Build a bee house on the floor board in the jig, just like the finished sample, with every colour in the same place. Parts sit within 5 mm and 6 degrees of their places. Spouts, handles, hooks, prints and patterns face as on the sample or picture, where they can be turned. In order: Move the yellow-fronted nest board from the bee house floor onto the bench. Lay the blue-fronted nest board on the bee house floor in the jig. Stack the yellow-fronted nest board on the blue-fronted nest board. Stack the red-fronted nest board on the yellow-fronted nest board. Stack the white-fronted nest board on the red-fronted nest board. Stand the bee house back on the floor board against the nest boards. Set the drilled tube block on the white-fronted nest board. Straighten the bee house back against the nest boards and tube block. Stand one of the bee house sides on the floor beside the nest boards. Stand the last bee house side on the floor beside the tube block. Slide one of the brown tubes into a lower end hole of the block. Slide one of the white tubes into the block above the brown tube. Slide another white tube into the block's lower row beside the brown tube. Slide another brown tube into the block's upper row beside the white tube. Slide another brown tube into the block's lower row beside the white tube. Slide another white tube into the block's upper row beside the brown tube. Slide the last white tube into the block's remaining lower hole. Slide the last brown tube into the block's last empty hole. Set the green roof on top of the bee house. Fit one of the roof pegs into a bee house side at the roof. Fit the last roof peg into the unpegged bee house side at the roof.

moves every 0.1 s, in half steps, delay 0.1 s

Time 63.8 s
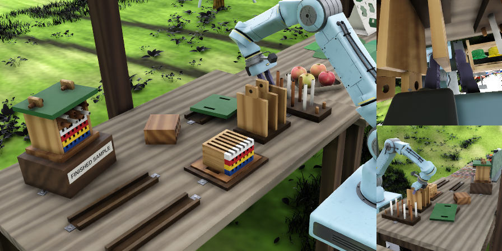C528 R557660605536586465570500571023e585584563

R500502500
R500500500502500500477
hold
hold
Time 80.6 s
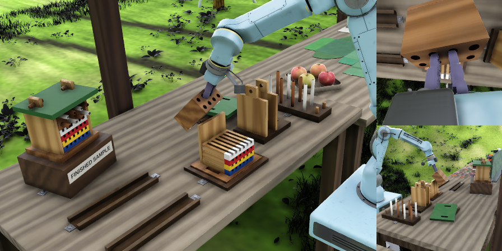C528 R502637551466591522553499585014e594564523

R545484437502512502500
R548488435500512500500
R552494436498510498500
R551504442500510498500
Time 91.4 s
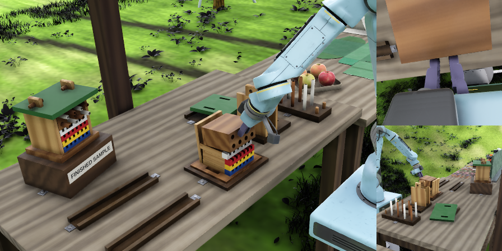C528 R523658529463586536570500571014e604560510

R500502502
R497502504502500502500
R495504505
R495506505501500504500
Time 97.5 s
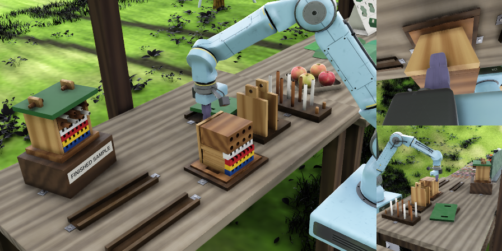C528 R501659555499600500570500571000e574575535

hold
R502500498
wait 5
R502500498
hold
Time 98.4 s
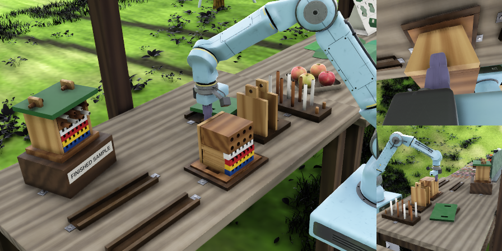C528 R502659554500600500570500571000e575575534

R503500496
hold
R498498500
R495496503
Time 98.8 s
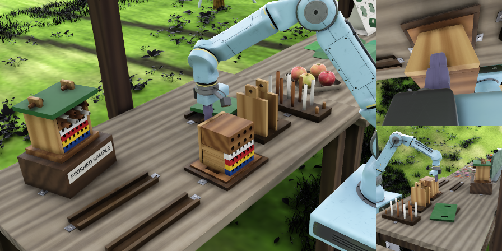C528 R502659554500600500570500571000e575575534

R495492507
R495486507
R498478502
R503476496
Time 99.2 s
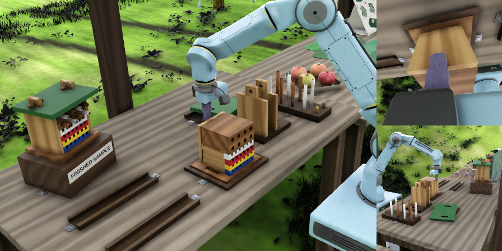C528 R501656555500600500570500571000e575575534

R510482490
R515492486
R512502488
R507506493
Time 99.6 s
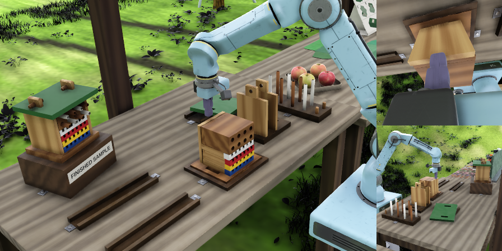C528 R503653553500600500570500571000e577573533

R503510496
R500512498
R500514500
R502518500
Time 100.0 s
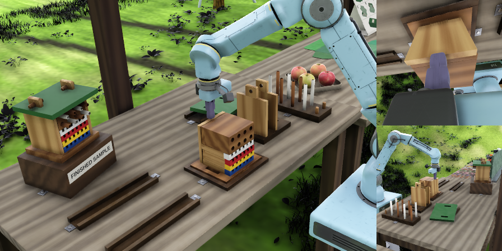C528 R504655552500600500570500571000e577573532

R500524500
R500526500
R500530500
hold
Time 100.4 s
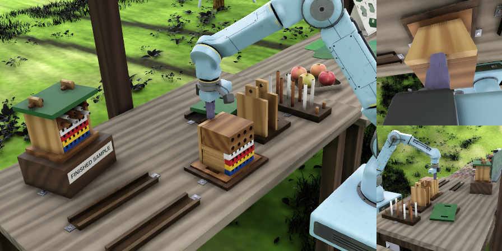C528 R504655552499600501570500571000e577573532

R500532500
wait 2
R500526498
R500520498
R500508498
R500496498
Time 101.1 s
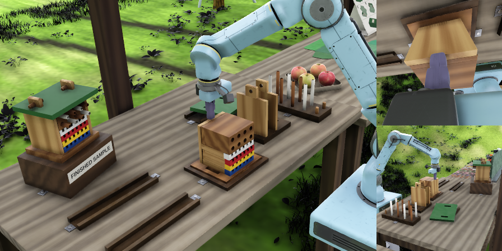C528 R504655552500600501570500571000e577573532

R500490500498500500500
R500486500
hold
R500498500
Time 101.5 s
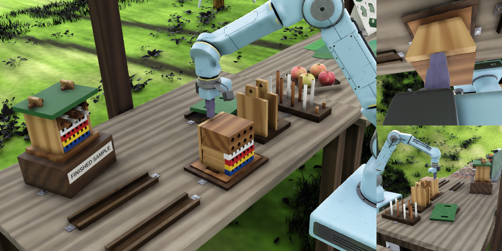C528 R504653552500600500570500571000e578572532

hold
hold
R502490502
R509480508498500498523
R525468522493500493500
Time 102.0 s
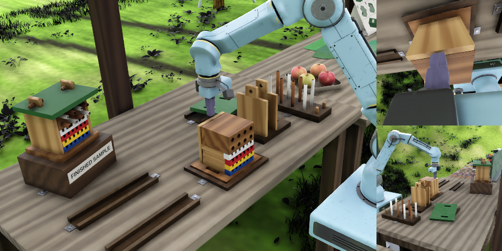C528 R505652552500600500570500571000e578572532

R540458537486500487500
R556456554483500483500
R566464564481500481500
R571474571479500478500
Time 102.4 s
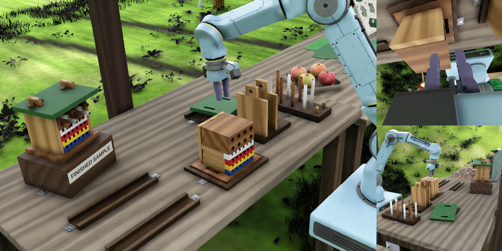C528 R515643562510599490571500571023e582571535

R573480573479500480500
R573486571481500481500
R572494565483500483500
R558508551488498488500
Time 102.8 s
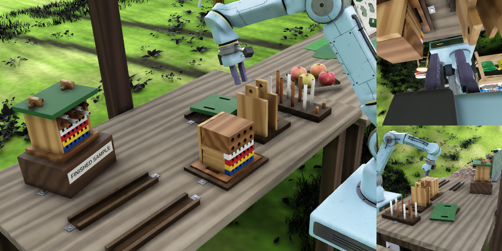C528 R531639577524594475571500570023e585573544

R545518536491498490500
R525520519495500493500
R509516508
hold
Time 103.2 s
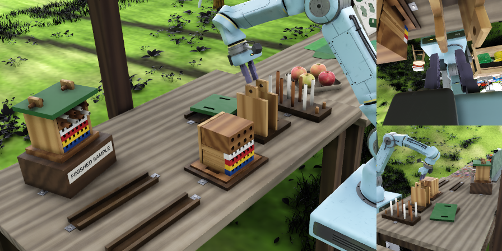C528 R539642584530590470571500571023e586575549

hold
hold
R500506500
R498512502
R498522502502500500500
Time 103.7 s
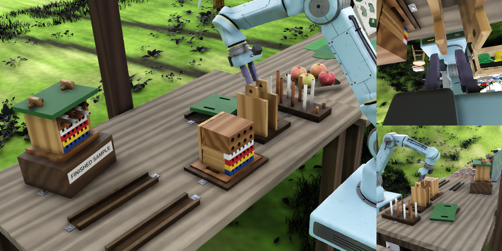C528 R539643584530591470571500571023e585576550

R498530500
R500532500
R500530500
R500524500
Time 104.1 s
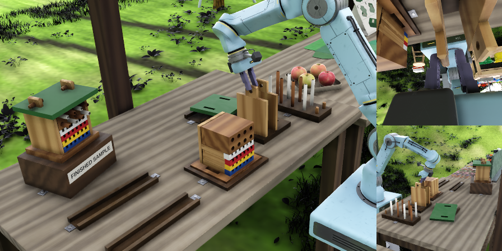C528 R538649584530591470571500571023e584577551

R500516500
hold
hold
R500500500500500500477
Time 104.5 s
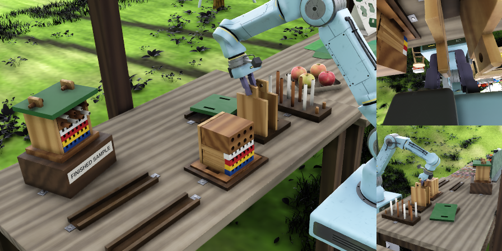C528 R538653584530591471571500571023e584577552

hold
hold
hold
hold
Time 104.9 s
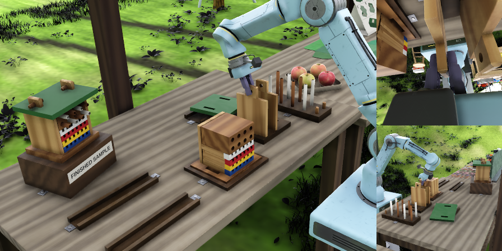C528 R538653584530591471571500571012e584577552

hold
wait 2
R500496500
R500488500
R500474500
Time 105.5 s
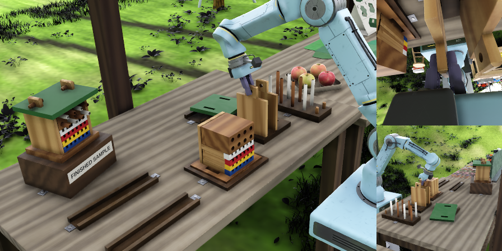C528 R538653584530591471571500571012e584577552

R500460498
R504442489
R506428477
R507420461500498498500
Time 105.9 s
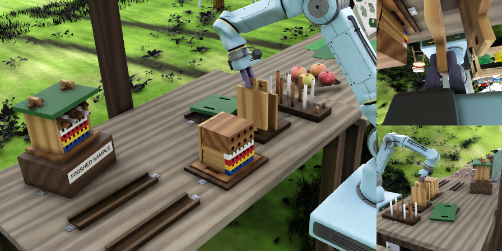C528 R539644583530591470571500571012e586575549

R503418448
R497418435
R490426427
R481434420
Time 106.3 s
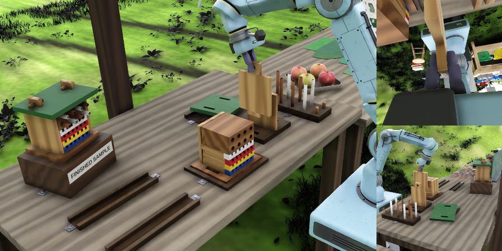C528 R539626572530591471570499571012e590569540

R478440415
R472448412
R469454409
R467464409
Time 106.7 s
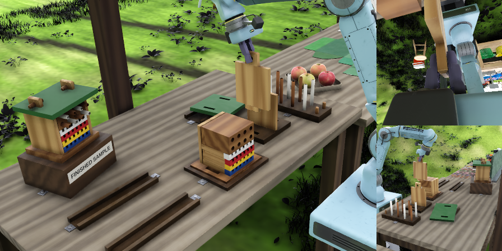C528 R534613553530591471570499571012e592566532

R463472406
R460480402
R455490405
R451504408
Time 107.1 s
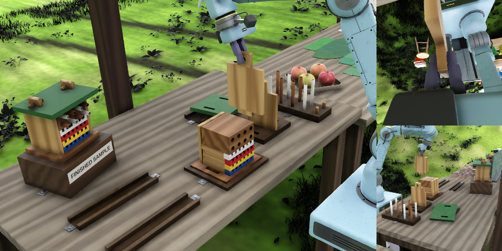C528 R525606530530591471570499571012e588566524

R447520416
R445540432
R443556452
R446570481
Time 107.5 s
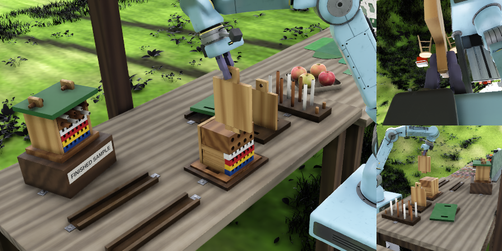C528 R515611515530591471570499571012e581569522

R450582506
R456588531
R464586547
R475576553
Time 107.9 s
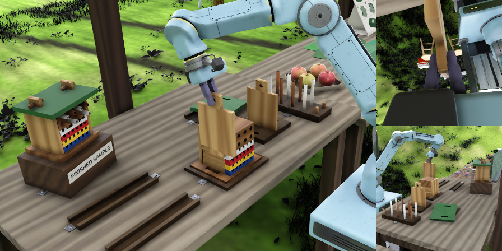C528 R504628514531591471570499571012e570575524

R483568552
R493554541
R501540531
R505522517500500502500e503504517
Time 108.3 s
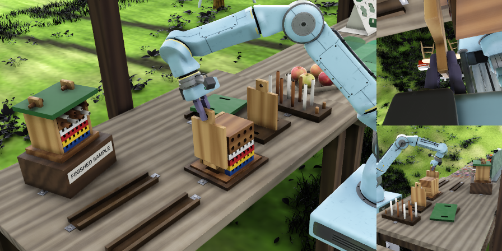C528 R500643525531591471570499571012e564581529

R507512509
hold
hold
R500500500
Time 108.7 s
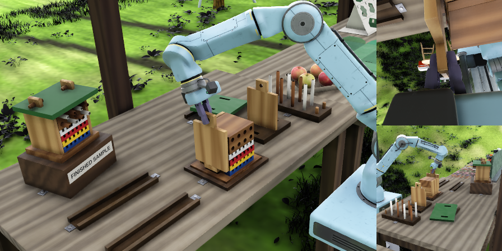C528 R501647527530591471570500571012e565581531

hold
hold
R502502502
R503504507
R502506511
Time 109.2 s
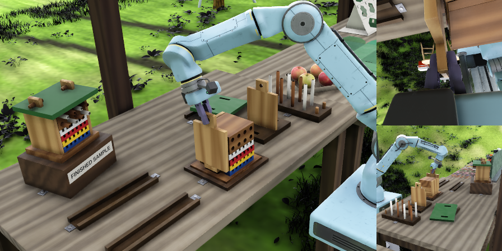C528 R501647528530591471570500571012e565581531

R502510511
R501512506
R502512500
R500510498
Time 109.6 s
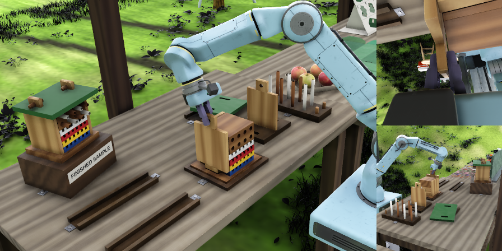C528 R502649530530591471570500571012e565581532

R500510500
R500516500
R500520500
R500522500
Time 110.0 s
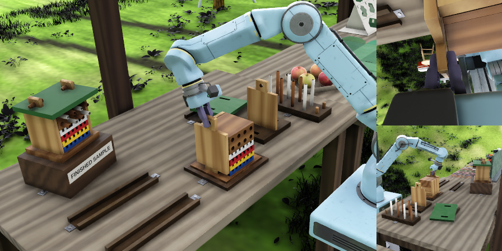C528 R502650530530591471570500571012e564582533

R500526500
R500528498
R500526498
R500524498
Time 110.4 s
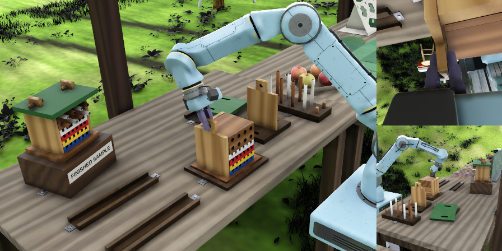C528 R502653530530591471570500571012e564582533

R500524498500502498500
hold
hold
R502516500
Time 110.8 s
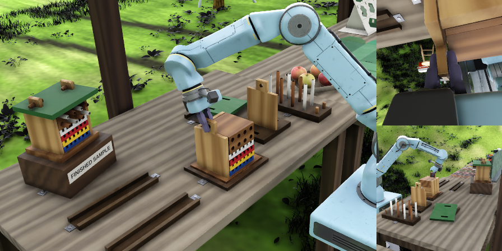C528 R501654529530591471570499571012e563583533

R502516500500500500500
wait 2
R502514500
R502512500
R502508500
R500504500
R500502500
R500500500500500500511
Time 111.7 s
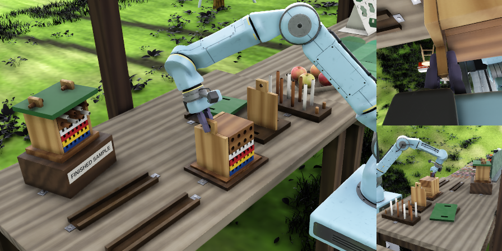C528 R502654530530591471570500571012e564583533

hold
hold
hold
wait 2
R500494498
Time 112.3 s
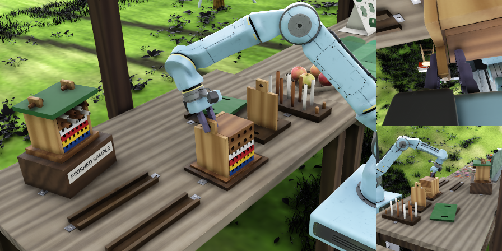C528 R502654530530591471570500571023e564582533

R500488498
R498470498
R498454500
R502442502
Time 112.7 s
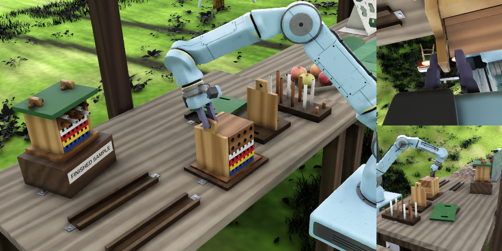C528 R501648529530591471570500571023e565581532

R507436509
R518444525
R533458546
R548476565
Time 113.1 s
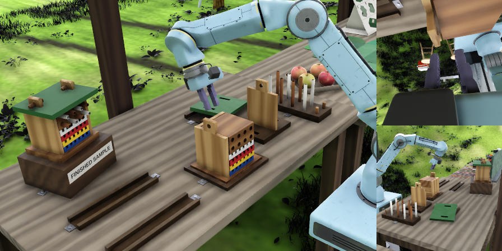C528 R505636535529591471571500571023e570578533

R556490577
R561500581
R561504583
R561506581
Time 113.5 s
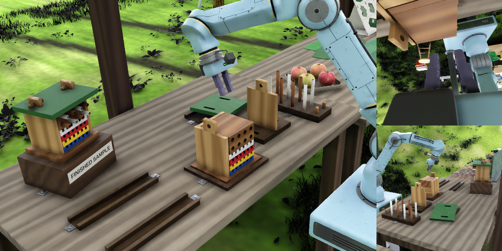C528 R517635550530591471571500571023e576575536

R561508581
R563508584
R561506583
R561504583498500500500
